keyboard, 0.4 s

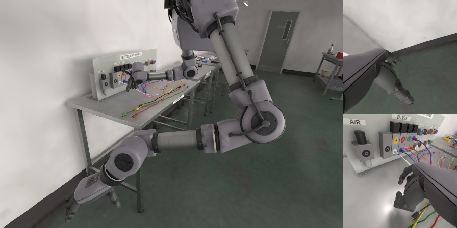R -286 431 1203, -38 92 -5, -6 3 100, 11, tips 15 28 108, 22 64 110, 5 43 74, -11 40 66, -27 37 59. L -190 478 347, 0 100 0, 100 0 6, 96, tips 15 12 123, 26 -105 124, 5 -106 125, -16 -106 122, -40 -102 103. Base. Camera 542, 2 45 90, 100 -5 0

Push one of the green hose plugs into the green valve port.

R> d12 f23 s77 q23 l2 x1
